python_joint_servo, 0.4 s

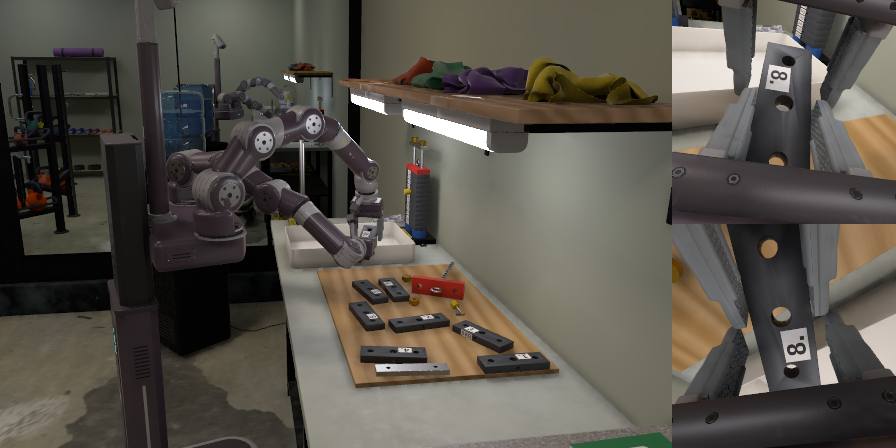R joints -14 41 24 65 11 40 -43, 568 -31 142, 13 16 -98, -76 65 1, 70. L joints -50 83 23 21 102 -94 128, 547 -55 130, 64 76 -12, 76 -65 -1, 50. Torso joints 783. Base. Camera -273 -1617 662, 40 88 -26, 91 -42 0
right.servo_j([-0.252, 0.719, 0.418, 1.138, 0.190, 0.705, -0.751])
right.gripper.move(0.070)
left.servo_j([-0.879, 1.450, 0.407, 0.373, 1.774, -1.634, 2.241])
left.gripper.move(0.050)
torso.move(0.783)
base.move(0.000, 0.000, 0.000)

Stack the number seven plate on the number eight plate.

right.servo_j([-0.240, 0.711, 0.363, 1.101, 0.158, 0.816, -0.764])
right.gripper.move(0.062)
left.servo_j([-0.845, 1.225, 0.608, 0.494, 1.818, -1.600, 2.320])
left.gripper.move(0.039)
